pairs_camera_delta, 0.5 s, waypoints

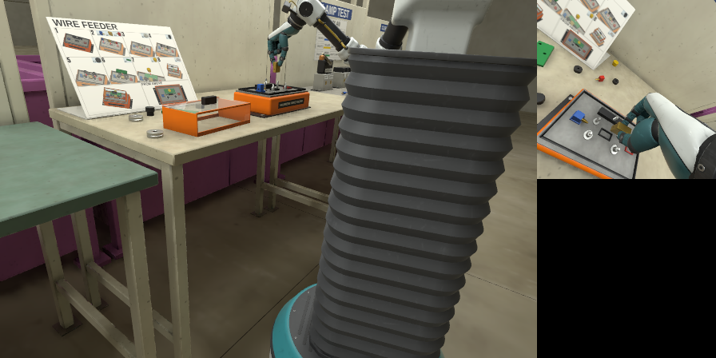R 30 -421 1197, -5 92 39, -79 -27 54, 3, tips 15 33 124, 16 57 126, 7 45 63, -10 42 56, -22 42 51. Base. Camera 1089, 6 -92 -38

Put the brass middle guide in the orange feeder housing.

position x=-4 y=+38 z=+17 grip=-3 thumb thumb_x=+1 thumb_y=+13 thumb_z=-4 index index_x=+3 index_y=-14 index_z=-6 middle middle_x=+0 middle_y=+0 middle_z=+1 ring ring_x=+0 ring_y=+0 ring_z=+0 little little_x=+0 little_y=+0 little_z=+0 | base forward=+0 left=+1 turn_left=+0.1
